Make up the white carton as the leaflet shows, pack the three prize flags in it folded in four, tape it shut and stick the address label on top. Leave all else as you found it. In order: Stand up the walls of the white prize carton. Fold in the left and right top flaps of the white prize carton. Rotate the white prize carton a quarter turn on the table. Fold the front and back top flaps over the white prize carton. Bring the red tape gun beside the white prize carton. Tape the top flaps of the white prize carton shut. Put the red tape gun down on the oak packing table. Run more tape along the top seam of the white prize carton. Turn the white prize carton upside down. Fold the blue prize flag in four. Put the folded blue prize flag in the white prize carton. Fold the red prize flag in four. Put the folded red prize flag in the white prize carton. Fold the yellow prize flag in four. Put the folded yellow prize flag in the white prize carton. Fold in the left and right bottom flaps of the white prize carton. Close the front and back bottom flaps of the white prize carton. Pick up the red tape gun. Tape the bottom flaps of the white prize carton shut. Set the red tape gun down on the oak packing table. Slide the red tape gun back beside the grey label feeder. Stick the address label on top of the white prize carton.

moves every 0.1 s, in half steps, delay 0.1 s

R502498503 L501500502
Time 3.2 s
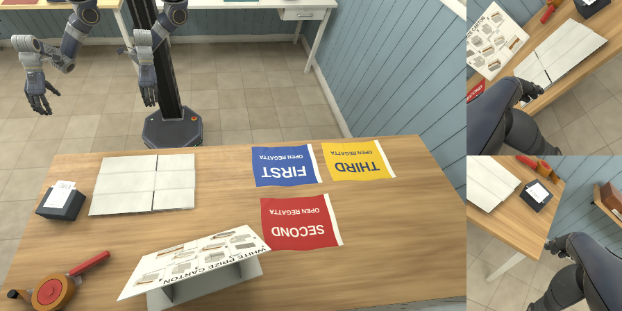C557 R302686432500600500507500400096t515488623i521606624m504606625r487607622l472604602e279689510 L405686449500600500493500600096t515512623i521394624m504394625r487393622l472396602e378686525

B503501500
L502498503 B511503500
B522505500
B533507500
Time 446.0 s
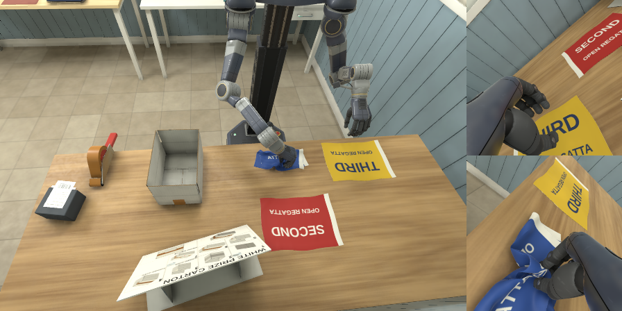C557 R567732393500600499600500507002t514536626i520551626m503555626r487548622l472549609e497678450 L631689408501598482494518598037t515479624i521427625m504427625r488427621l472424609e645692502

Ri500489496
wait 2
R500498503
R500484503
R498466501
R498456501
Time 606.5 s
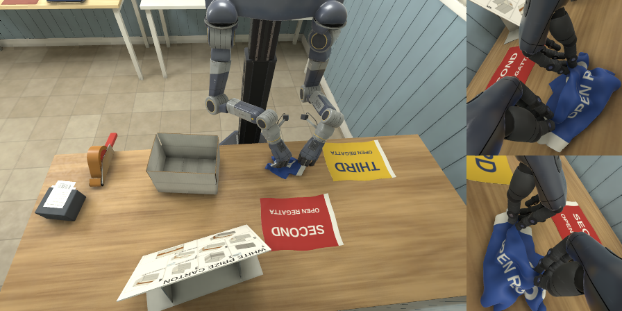C557 R560723385499600500569501428000t515539626i522553626m504552627r487547622l472549609e484696449 L586723387500600501559499580000t516462625i521448626m504452626r488454621l472451609e603699477

R531532504 L531532504
R528530504t501519493i498490496l500501500 L528530504i499510496r500499500l500499500
R517518502t501512496i499496498m500499498r500505501l499505501 L517518502t501488496i499503499m500499499r499494501l499495501
Rt500498498i499506499m500509499r499515501l499513501 Lt500502498i500491500m500488500r500490501l499487501
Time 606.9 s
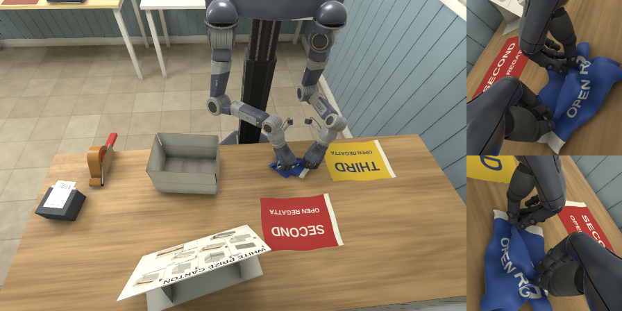C557 R566730385499600500569501428000t515539626i521554626m504552627r487547622l472549609e486696448 L592730387500600501559499581000t516461625i521447626m504452626r488453621l472451609e600699479

Rt500488499i500513500m500514499r500517500l500519501 L500498503t499512499i500487499m501486500r499478502l500481501
Rt500485499i500513499m500513499r501511499l501514499 Lt499515500i500485500m501484500r500483500l501486500
Rt500489500i500509500r501508499l501506499 Li500491499r500490499l501494499
Ri500503500l501503499 Lt500504500l501497499
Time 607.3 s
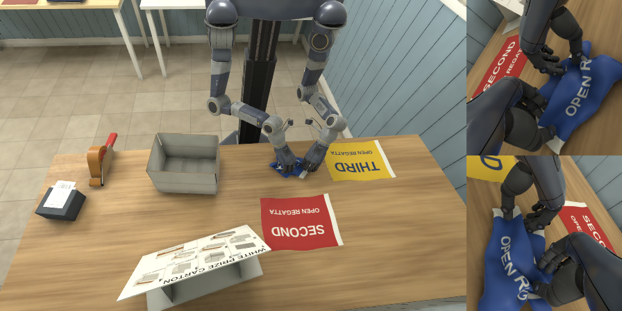C557 R566730385499600500569501428023t515528624i521566625m504566625r488564621l472567610e486695447 L593730387500600501559499580023t515472624i521433626m504435626r487433623l472433610e600699479

Li500501499r500500499
R500494503i500499500 L498494501
R500470503l500501500 L498470501
R495446504 L497446500
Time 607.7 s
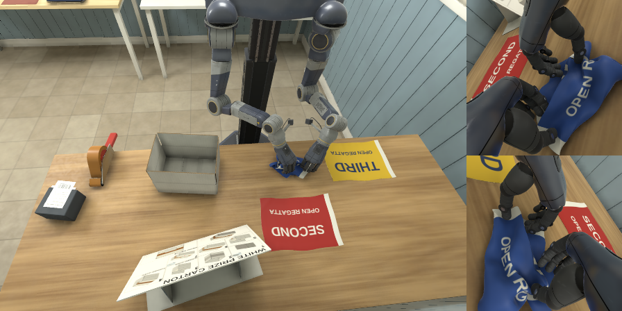C557 R566729385499600500569501428027t515526624i521568625m504567625r488568621l473569609e486695447 L592729387500600501559499580026t515474624i521433625m504432625r487432621l473431609e600699479

R487444510500490500500 L497444492500508500500
R477454515500482500500e484498495 L496454485500518500500
R467464520500476500500 L493466478500524500500
R463472524500472500500 L491472474500528500500
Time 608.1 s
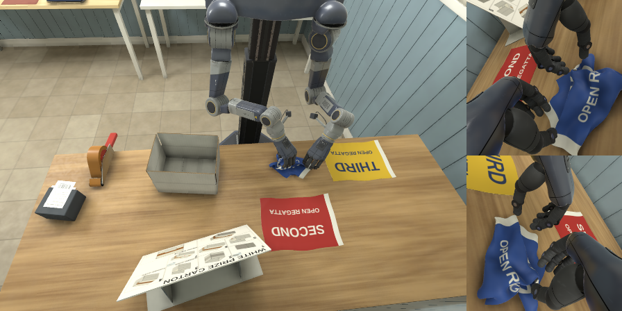C557 R563718387500600500576500434027t515526624i521567625m504567625r488568621l472570609e484695446 L592718385501600501566499575026t515474624i521433625m504432625r487432621l473431609e609698473

R462474526500472500500 L492474476500528500500
R462474526500472500500 L492474476498528501500e550470450
R461474525500472500500 L492474476498528501500
R463472524501472502500 L492474473500528500500
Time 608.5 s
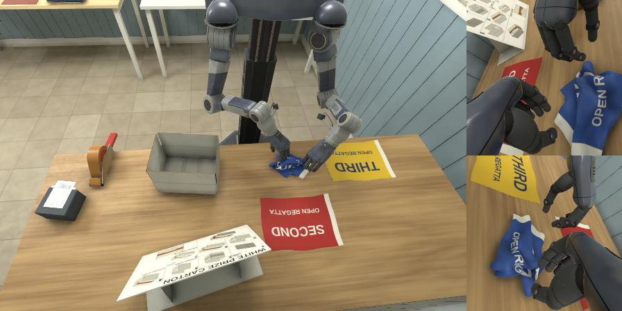C557 R554712393500600499588500453027t515526624i521567625m504567625r488568621l472570609e481696450 L590712379501600500581499558026t515474624i521433625m504432625r487432621l473430609e620693462

R463474524501472502500 L492474473501528502500
R464476522500474500500 L492474476500526500500
R477484515502484499500 L495484486500516500500
R492494506503494500500
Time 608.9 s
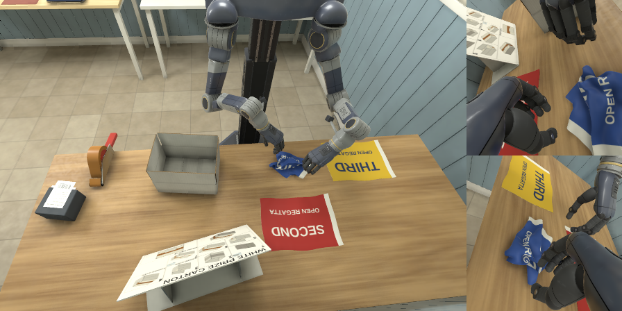C557 R547707397500600499596499471027t515526624i521567625m504567625r488568621l472570609e479696452 L588707373501600501591499541026t515474624i521433625m504432625r487432621l473430609e627685450

L500498503
hold
R504500502t500498500i500503500m500503500r500503500l500503500 L501498502t500503500i500497500m500498500r500497500l500497500
R530506500500498500500 L511496494500492500500
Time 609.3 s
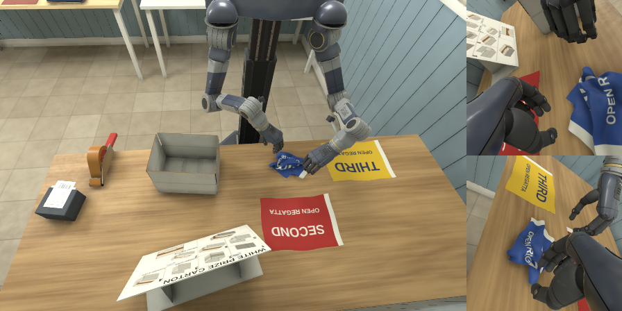C557 R547707398500600500596500472027t515526624i521567625m504568625r488568621l472570609e478696451 L588707373500600501592499540026t515474624i521433625m504432625r487432621l473430609e627685449

R556514498500494500500i500502500m500502500 L520494487500486500500t500502500r500498500
R568516496500492500500 L526494485498484501500
R569516495499492498500 L528492484497484500500
R570514497499492498500 L526492485499484498500
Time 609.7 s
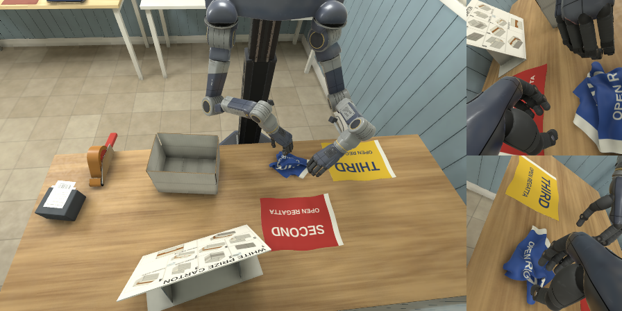C557 R559710396499600501597501477031t515524624i521570625m504570625r488571621l472573609e480694444 L593706370500600500587500549031t515476624i521430625m504430626r487429621l472428609e628684449

R569514498499492498500 L526492485500484500500
R568514496499492498500 L526492485500484500500
R569516495499492498500 L523492485500484500500
R569516495499492498500 L523492485500484500500
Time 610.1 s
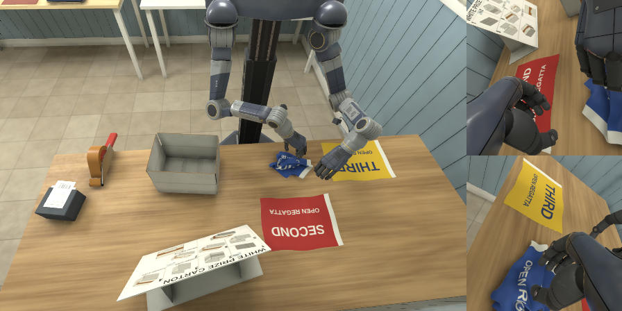C557 R575713395499600500599501483031t515524624i521570625m504570625r488571621l472573609e486690435 L599704366500600501580500559031t515476624i521430625m504430626r487429621l472428609e629683448

R568516496499492498500 L526492485499484498500
R563524497499494498500 L526492485499484498500
R559534495 L523492485500484500500
R552542493 L523492485500484500500
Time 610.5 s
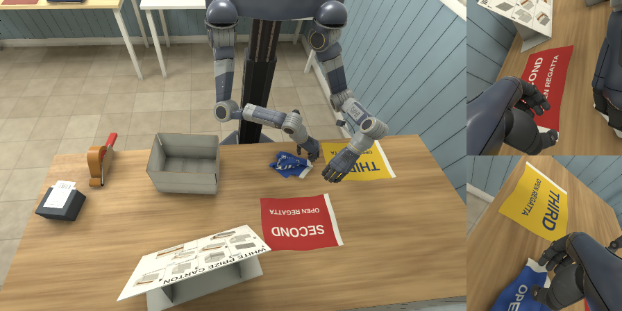C557 R590719394499600500599501489031t515524624i521570625m504570625r488571621l472573609e495685427 L605703362500600501572500569031t515476624i521430625m504430626r487429621l472428609e630682448

R542546493 L522492486499486498500
R523530497499500498500 L512494493499492498500
L502496499500496500500
L497498502
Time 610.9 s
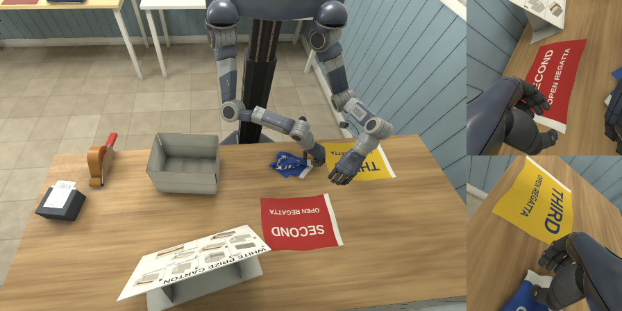C557 R598726393499600500599501489031t515524624i521570625m504570625r488571621l472573609e502682426 L610702359500600500566500575031t515476624i521430625m504430626r487429621l472428609e631681447

hold
hold
hold
R498514501
